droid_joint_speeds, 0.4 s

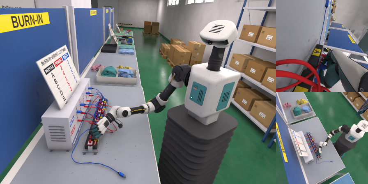R joints 1 26 101 47 -32 -89, 551 -341 900, 80 -34 -49, 44 89 10, 8, tips 17 31 106, 18 63 107, 6 44 70, -10 41 62, -21 39 57. Torso joints 402. Base. Camera 782 467 1619, -51 -73 -44, -84 54 8

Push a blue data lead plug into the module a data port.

[-0.18, 0.02, 0.24, -0.18, 0.00, 0.22, 0.82, 0.000, 0.000, 0.000, -0.002, 0.005, -0.001, 0.000, -0.001, 0.000, 0.001, -0.001, 0.006, 0.000, 0.000, 0.000, 0.000, 0.000, 0.000, 0.000]
